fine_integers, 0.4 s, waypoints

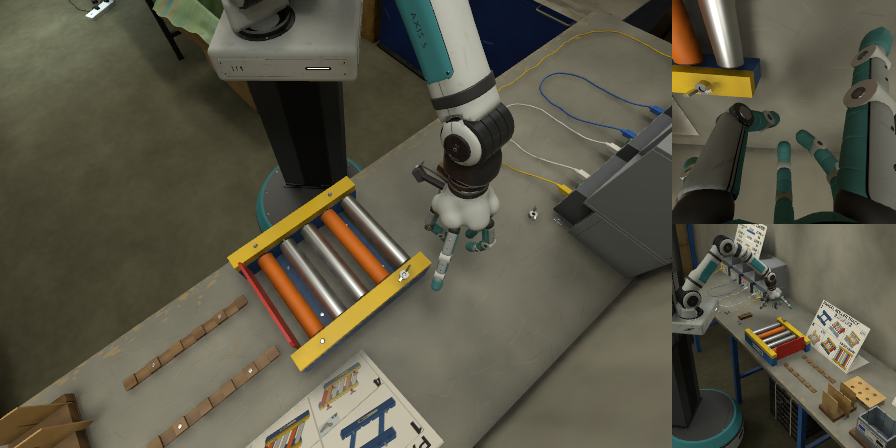R 502 437 149, 18 17 -97, 11 98 19, 31, tips 0 -22 145, 109 -35 133, 14 19 146, -14 20 146, -113 -37 129. Camera 759 256 721, -43 -10 -90, -9 99 -7
50165,43668,14864,1828,29573,2740,3089,0,-2216,14532,10855,-3530,13309,1386,1921,14590,-1427,1990,14564,-11255,-3665,12927

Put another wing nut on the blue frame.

41641,57345,14794,1405,29669,3731,3204,0,-2413,14714,11242,-3648,12919,1391,1896,14683,-1434,1973,14642,-11335,-3683,12902
